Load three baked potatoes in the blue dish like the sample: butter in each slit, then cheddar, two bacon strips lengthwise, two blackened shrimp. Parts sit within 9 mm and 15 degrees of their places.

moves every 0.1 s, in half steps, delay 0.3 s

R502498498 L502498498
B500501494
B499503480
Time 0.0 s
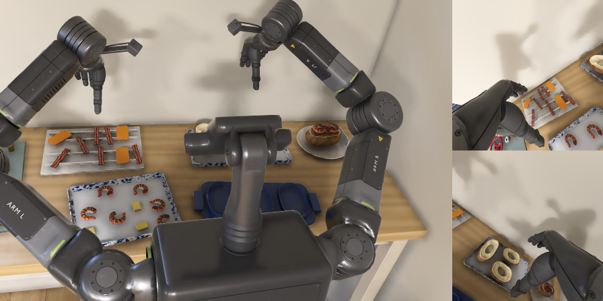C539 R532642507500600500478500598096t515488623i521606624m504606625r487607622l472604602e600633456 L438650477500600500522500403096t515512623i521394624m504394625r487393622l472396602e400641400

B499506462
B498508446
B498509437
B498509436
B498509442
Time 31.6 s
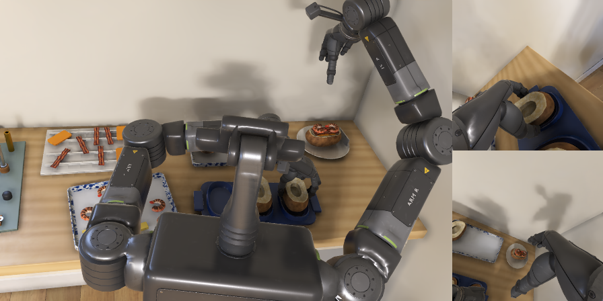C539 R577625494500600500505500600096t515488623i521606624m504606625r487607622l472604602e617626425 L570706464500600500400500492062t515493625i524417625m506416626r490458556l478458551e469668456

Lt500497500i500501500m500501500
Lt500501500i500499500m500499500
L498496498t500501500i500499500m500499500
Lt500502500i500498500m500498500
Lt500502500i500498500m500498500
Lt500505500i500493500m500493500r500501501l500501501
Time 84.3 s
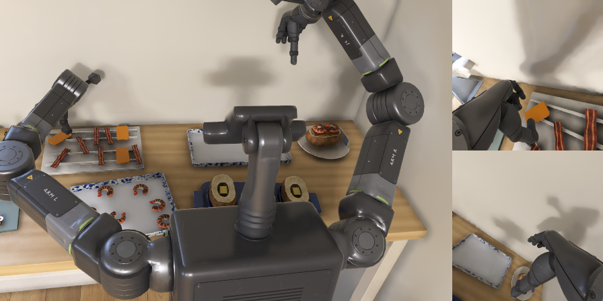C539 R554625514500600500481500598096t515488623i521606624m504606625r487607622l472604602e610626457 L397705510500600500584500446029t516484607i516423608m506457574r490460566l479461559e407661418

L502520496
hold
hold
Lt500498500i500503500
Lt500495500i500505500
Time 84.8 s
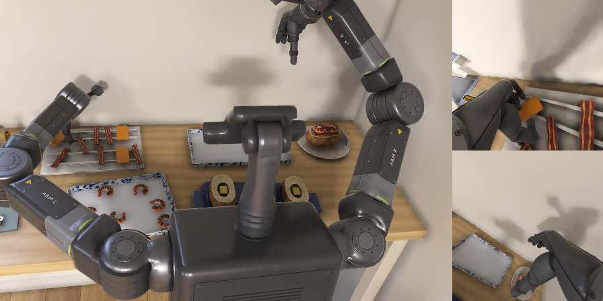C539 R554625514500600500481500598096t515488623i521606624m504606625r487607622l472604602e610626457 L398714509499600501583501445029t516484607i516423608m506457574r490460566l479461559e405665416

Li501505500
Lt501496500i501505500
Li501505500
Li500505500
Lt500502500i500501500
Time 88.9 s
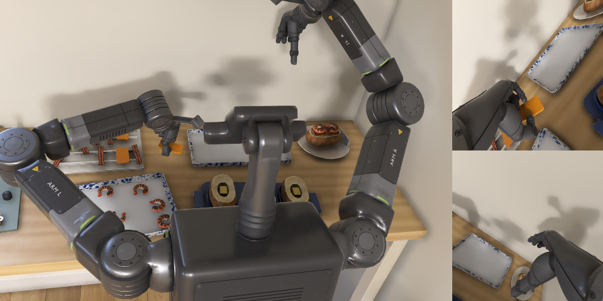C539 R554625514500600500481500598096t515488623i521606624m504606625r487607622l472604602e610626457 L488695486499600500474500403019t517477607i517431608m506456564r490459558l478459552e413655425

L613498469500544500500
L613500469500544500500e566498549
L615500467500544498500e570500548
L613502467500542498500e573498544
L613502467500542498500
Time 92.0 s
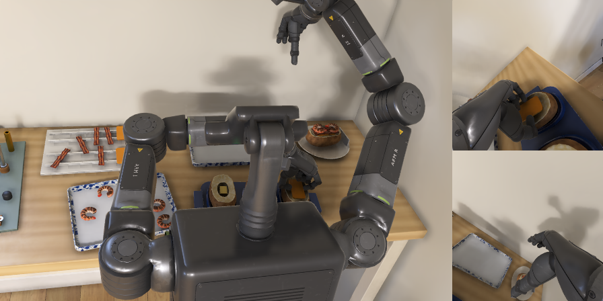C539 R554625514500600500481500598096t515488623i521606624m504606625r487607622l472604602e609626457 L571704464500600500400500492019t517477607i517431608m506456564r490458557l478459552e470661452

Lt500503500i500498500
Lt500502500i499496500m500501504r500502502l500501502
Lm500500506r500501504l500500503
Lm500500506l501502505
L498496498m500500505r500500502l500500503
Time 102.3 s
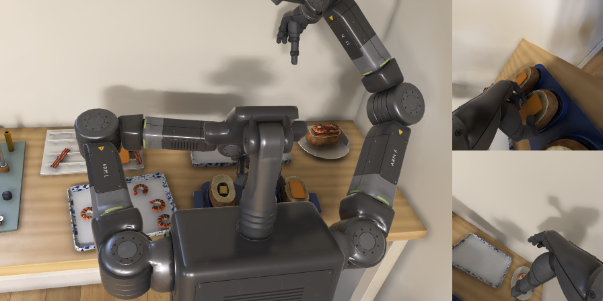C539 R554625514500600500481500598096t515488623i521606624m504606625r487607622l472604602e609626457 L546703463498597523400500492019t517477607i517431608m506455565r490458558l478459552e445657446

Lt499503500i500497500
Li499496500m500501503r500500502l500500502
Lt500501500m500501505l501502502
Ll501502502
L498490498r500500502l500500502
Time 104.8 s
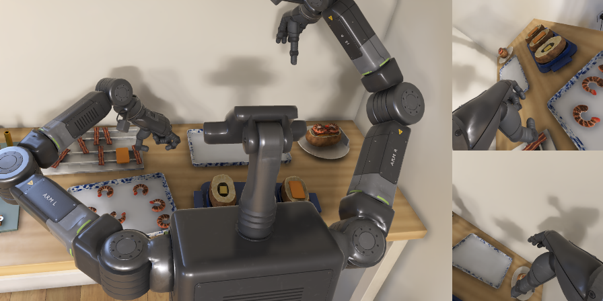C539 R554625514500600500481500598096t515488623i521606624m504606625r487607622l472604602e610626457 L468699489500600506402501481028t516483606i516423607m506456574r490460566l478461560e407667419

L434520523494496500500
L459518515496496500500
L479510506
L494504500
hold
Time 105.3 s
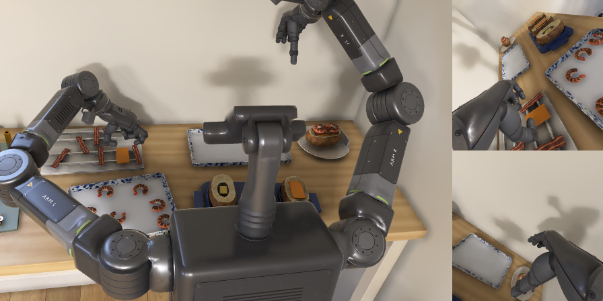C539 R554625514500600500481500598096t515488623i521606624m504606625r487607622l472604602e610626457 L449704495500600501402500478028t516483606i516423607m506456574r490460566l478461560e407667419

hold
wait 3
L502498500
L504498500
hold
hold
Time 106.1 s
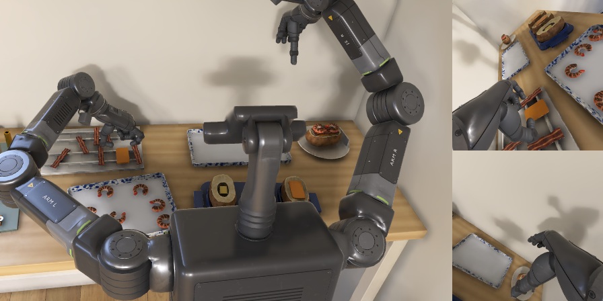C539 R554625514500600500481500598096t515488623i521606624m504606625r487607622l472604602e610626457 L447705496500600501403500477028t516483606i516423607m506456574r490460566l478461560e407668419

hold
L500514496498500500500
L500530496498498500500
L498540498
L500534498
L500524498
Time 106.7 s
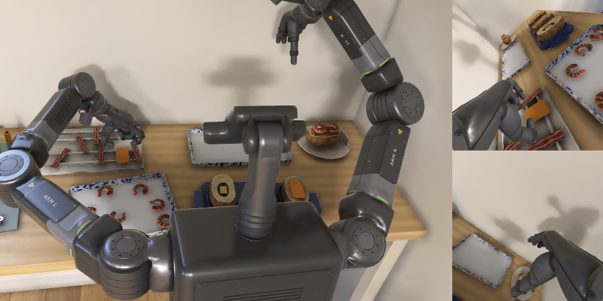C539 R554625514500600500481500598096t515488623i521606624m504606625r487607622l472604602e610626457 L447706496500600500403500477028t516483606i516423607m506456574r490460566l478461560e408669419

L502516498
hold
L502502498
hold
L500502498t500495500i500504501
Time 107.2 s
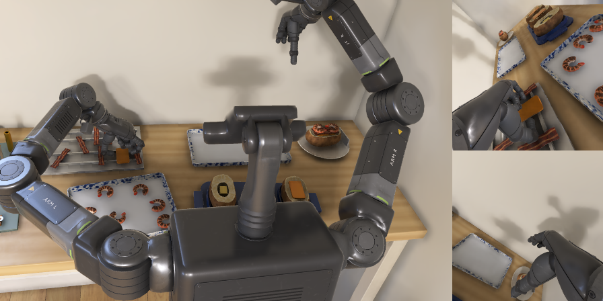C539 R554625514500600500481500598096t515488623i521606624m504606625r487607622l472604602e610626457 L447713496500600500403500476028t516483606i516423607m506456574r490460566l478461560e407672419

hold
Li500504501
Lt501498500i501505500
Li501505500
Lt501499500i501505500
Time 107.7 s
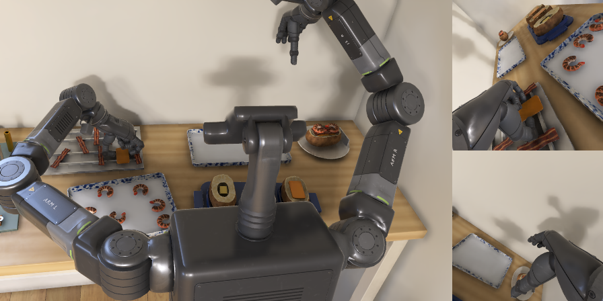C539 R554625514500600500481500598096t515488623i521606624m504606625r487607622l472604602e610626457 L447714496500600500403500476022t516479606i517427607m506456574r490460566l478461560e407672419

Lt500500499i500501500
Lt500497499i500502499m500500497r500500498l501499498
L502494498r500500497
L502486498t500496499i500504499m500500497l501500497
L502476498t500496499m500500497r500500497l500500497
L502466498m500500497r500500497
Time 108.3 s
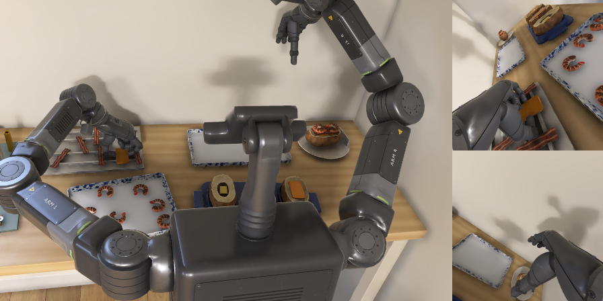C539 R554625514500600500481500598096t515488623i521606624m504606625r487607622l472604602e610626457 L447714496500600500403500476019t517478606i517431607m506456572r490460565l479461559e407672419

L502460498i501505498m500500497r500500497l500500498
L500454498m500500497r500500497l500499498e504476506
L500460498
Lm500500497r499499498l500499498
L502490498
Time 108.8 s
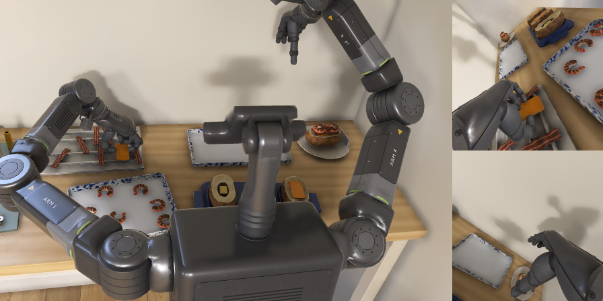C539 R554625514500600500481500598096t515488623i521606624m504606625r487607622l472604602e610626457 L447708496500600500403500476019t517477607i517431608m506456568r491460560l479460555e407669419

hold
Lm500499500r500498499
L504496496
L515484491500502500500
L531472482
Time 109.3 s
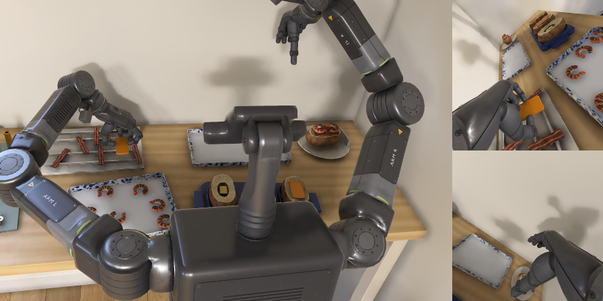C539 R554625514500600500481500598096t515488623i521606624m504606625r487607622l472604602e610626457 L447704496500600500403500476019t517477607i517431608m506456564r490459558l478459552e408668419

L559466471500504500500
L582468458500506500500
L598474450500506500500e500488500
L607476446500506500500e502486502
L611482445500506500500e507486509
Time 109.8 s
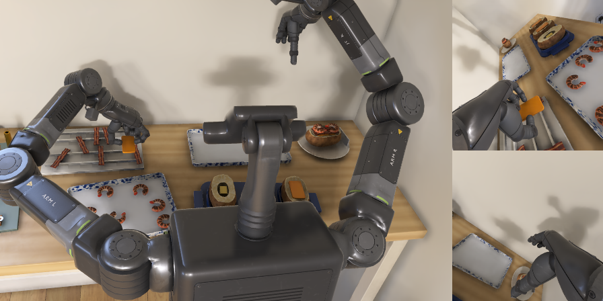C539 R554625514500600500481500598096t515488623i521606624m504606625r487607622l472604602e610626457 L457699491500600499402500479019t517477607i517431608m506455565r490458557l478459552e407666419

L611486445500506500500e513492517
L611490445500506500500e518488522
L613492443500506498500
L613496445500506498500
L613502443500506498500
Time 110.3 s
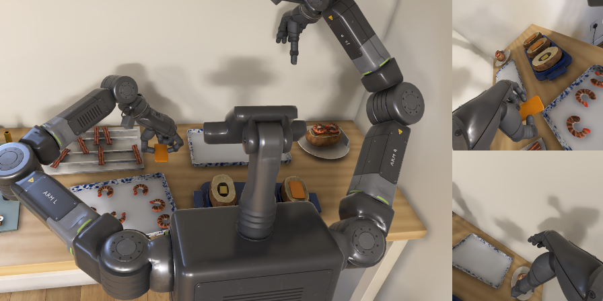C539 R554625514500600500481500598096t515488623i521606624m504606625r487607622l472604602e609627457 L482695479499600500401499483019t517477607i517431608m506455565r490458557l478459552e409663421

L611508445500506500500
L609512444500506500500e545488544
L598520450500506500500e545490542
L582526458500506498500e541496535
L557530470
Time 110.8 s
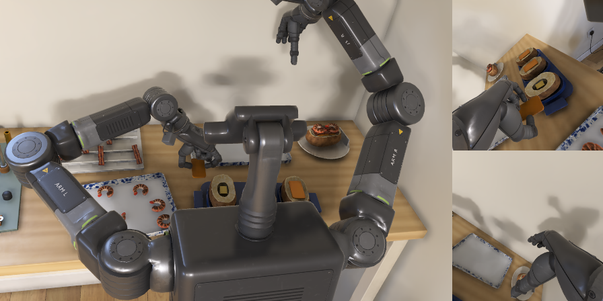C539 R554625514500600500481500598096t515488623i521606624m504606625r487607622l472604602e610626457 L508696466499600500401499488019t517477607i517431608m506455565r490458557l478459552e417661430

L536530479500504498500
L515522489
L504514494
hold
hold
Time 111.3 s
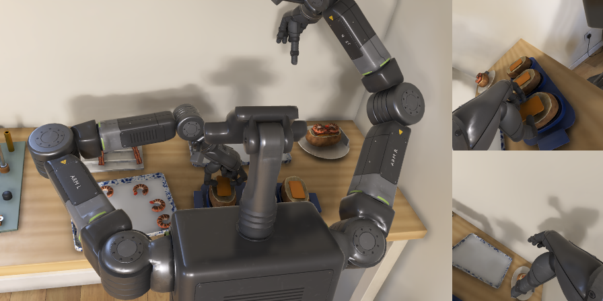C539 R554625514500600500481500598096t515488623i521606624m504606625r487607622l472604602e609626457 L521703460500600500400500492019t517477607i517431608m506455565r490458557l478459552e424662435

hold
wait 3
L496498498
hold
hold
hold
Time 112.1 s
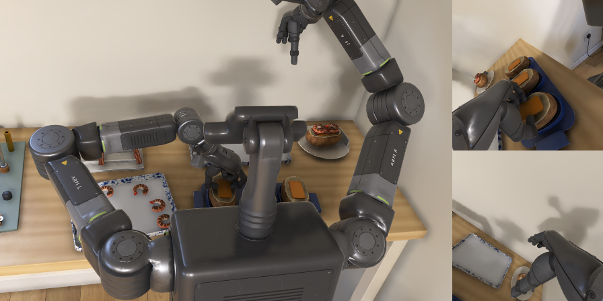C539 R554625514500600500481500598096t515488623i521606624m504606625r487607622l472604602e610626457 L521704460500600500400500492019t517477607i517431608m506455565r490458557l478459552e424662435

Lt499497499i500504499
Lt500499500i500501500
Lt500501500i500499500
Lt500502500
Lt500503500i500497500
Li500497500m500501504r500500502l500500502
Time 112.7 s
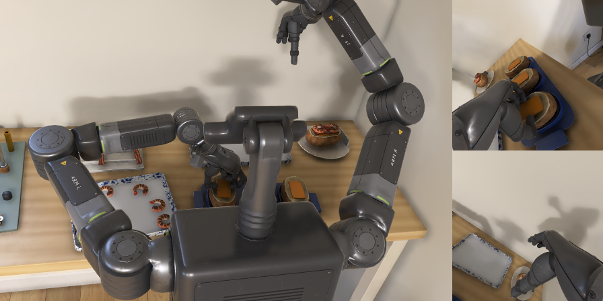C539 R554625514500600500481500598096t515488623i521606624m504606625r487607622l472604602e610626457 L520704460500600500400500492019t517477607i517431608m506455565r490458557l478459552e423662435

Lm500501506r500503504l500501503
Lm500501507r500502506
L500496498m500500505
L500484500m500500503r500499503l500500502
L494472502t500496500i500503500m500500502r500500503l501501504
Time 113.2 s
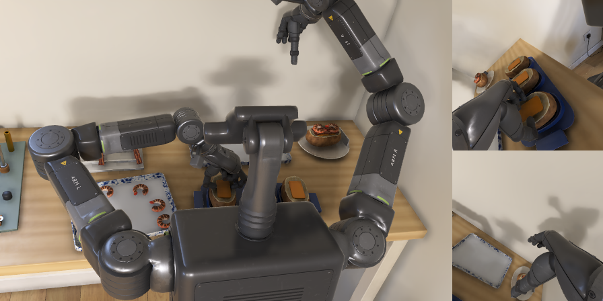C539 R554625514500600500481500598096t515488623i521606624m504606625r487607622l472604602e610626457 L520704460500600500400500492023t517480607i517427608m506456571r490460561l478460555e423662435

L473466514502500500500t500494500i500505500
L448468528504498500500i500505500
L422476544506498500500
L406482553506496500500
L397490556506496500500t500503499i500501499e459506461
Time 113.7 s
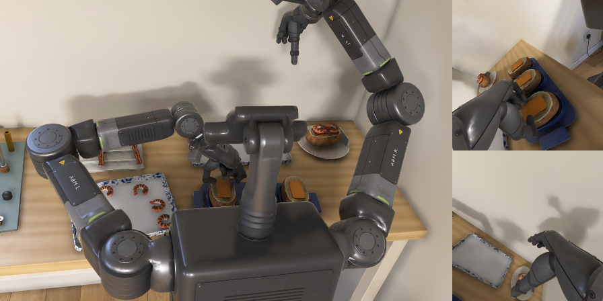C539 R554625514500600500481500598096t515488623i521606624m504606625r487607622l472604602e610626457 L516699463500600501400500492016t517475607i517432608m506457574r490460566l479461559e421661433

L395492558508496503500t500500499i500504499m500500498r500500498l500499499
L397496558508498503500t500501500i500501500m500500501r499500500l500500501
L397498558508496501500t500498499i500502499m500500499r500500499l500500499
L397500558506496500500t501498500i500498500m500500501r500500501l500500501
L395502558506496502500
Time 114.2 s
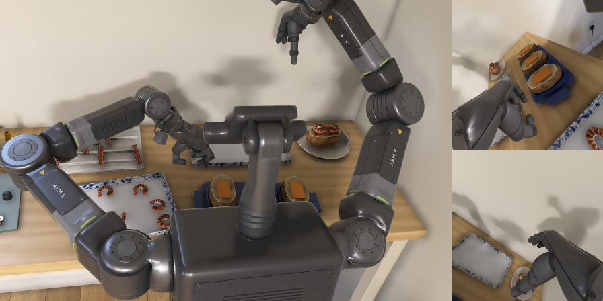C539 R554625514500600500481500598096t515488623i521606624m504606625r487607622l472604602e610626457 L493696476499600506401500489014t517475606i517435607m506457573r490460565l479461559e412663424

L397502558506496502500e491504489
L397504558508496503500e493502491
L397504558508496503500e496502496
L399504558508496501500e502504502
L397506558508496501500
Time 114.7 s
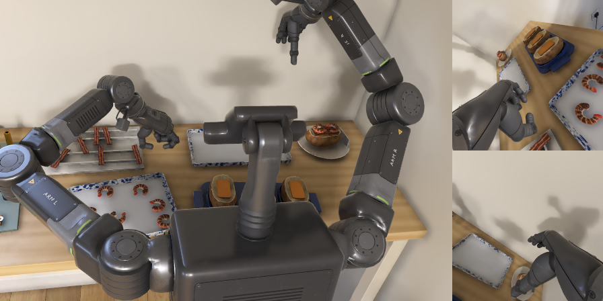C539 R554625514500600500481500598096t515488623i521606624m504606625r487607622l472604602e610627457 L469697490498599511401500486013t518473606i518433607m506457574r490460566l479461560e408665420

L399508558508496503500
L399510558508496503500
L401512558506496502500
L403514556506496502500
L414518549508496503500
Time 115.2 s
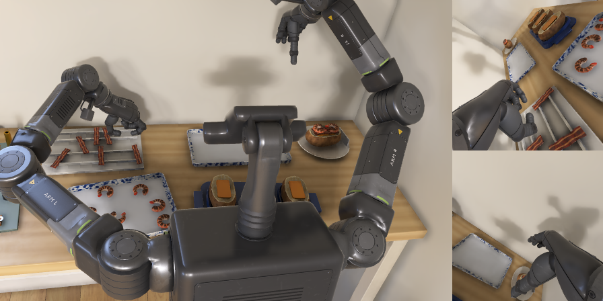C539 R554625514500600500481500598096t515488623i521606624m504606625r487607622l472604602e610626457 L447699503498599516401500483013t518473606i518433607m506457574r490460566l479461560e408666421

L431518539508496503500
L452518526
L475512514504498502500
L490506505
hold
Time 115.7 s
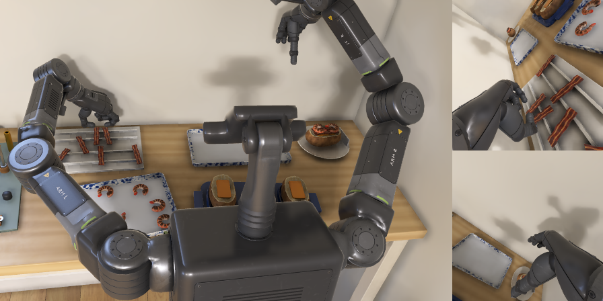C539 R554625514500600500481500598096t515488623i521606624m504606625r487607622l472604602e610626457 L426704516496598521402501480013t518473606i518433607m506457574r490460566l479461560e417667430

hold
L502498498
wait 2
L502514496t500499500i500501500
L500530494500502502500t500496499i500503499m500500498r500500498l500500498
L500540494t500499500i500501500m500499500r500500499l501500500
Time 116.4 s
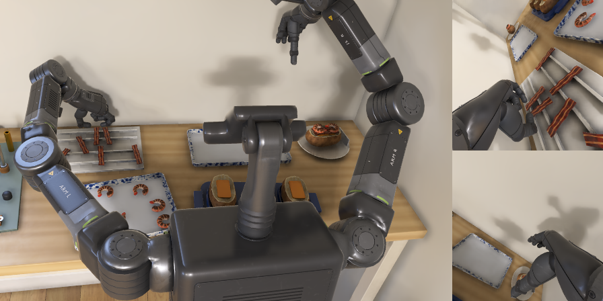C539 R554625514500600500481500598096t515488623i521606624m504606625r487607622l472604602e610626457 L424705517496597522402500480013t518473606i518433607m506457574r490460566l479461560e418667431

L500534496m500500501r500500501
L502524498m500500501r500500501l500500501e500508500
L502516496e500504500
L502508496e502500502
Li500500501
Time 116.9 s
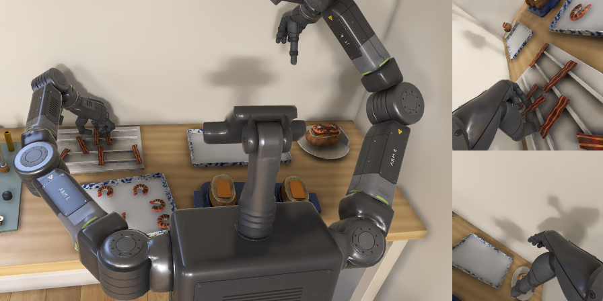C539 R554625514500600500481500598096t515488623i521606624m504606625r487607622l472604602e610626457 L424712516495597522402499480011t518472606i518434607m506457574r490460566l479461560e417671430

hold
Lt500497500i500502501
Lt500495500i500504500
Li501505500
Li501505500
